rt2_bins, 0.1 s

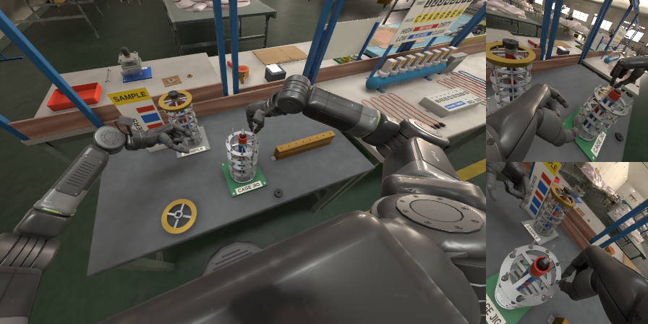R 469 -227 259, 5 2 -100, 94 34 6, 0, tips 15 36 124, 17 52 125, 6 44 66, -10 41 59, -22 41 53. L 499 15 241, -41 -71 -58, -87 50 0, 29, tips 15 -16 125, 15 -76 125, 6 -44 74, -10 -40 66, -21 -39 60. Base. Head -21 54. Camera 65 -27 686, 53 -21 -82, -36 -93 0

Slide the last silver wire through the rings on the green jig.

0 128 128 128 128 128 128 255 128 128 128 128 128 128 128 128 128 128 128 128 128 128 128 128 128 128 128 128 128 179 128 128 128 128 128 128 128 128 128 128 128 128 128 128 128 128 128 128 128 128
